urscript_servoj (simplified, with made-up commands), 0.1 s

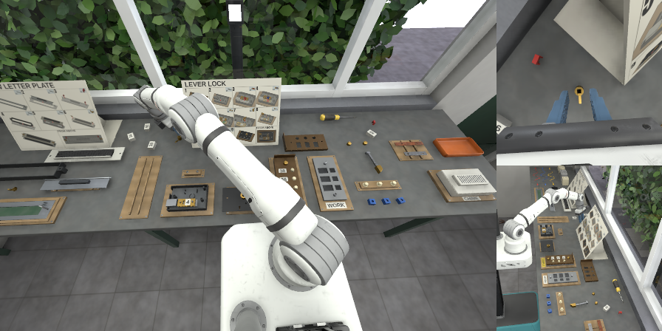R joints -41 68 49 -15 63 92, 651 445 64, 16 -15 -97, -70 -71 -1, 33. Torso joints 545. Base. Camera -7 145 743, 54 -4 -84, -7 -100 0
servoj([-0.7134, 1.1812, 0.8491, -0.2543, 1.1003, 1.6034])
rq_move(178)
set_torso([0.545])
set_base([0.000, 0.000, 0.0000])

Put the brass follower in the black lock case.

servoj([-0.7163, 1.2169, 0.8303, -0.2562, 1.0899, 1.6364])
